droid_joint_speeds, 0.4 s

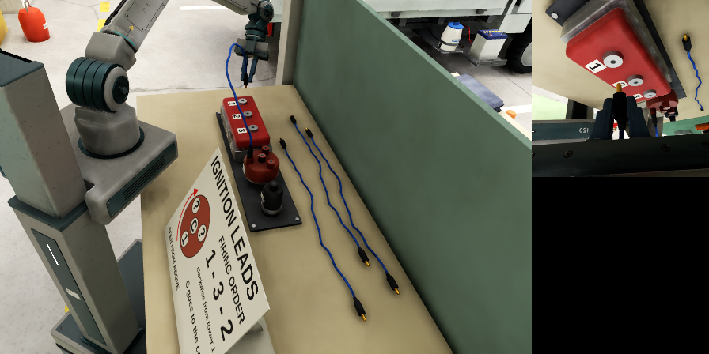R joints -11 61 -41 73 13 91 140, 538 -152 187, -64 -13 -76, 20 -98 0, 16. Torso joints 615. Base. Camera -521 -678 839, 68 27 -68, 43 -90 7

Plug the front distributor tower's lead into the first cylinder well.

[0.04, 0.17, 0.03, -0.10, 0.02, 0.07, 0.07, 1.00, 0.000, 0.000, 0.000, 0.000]
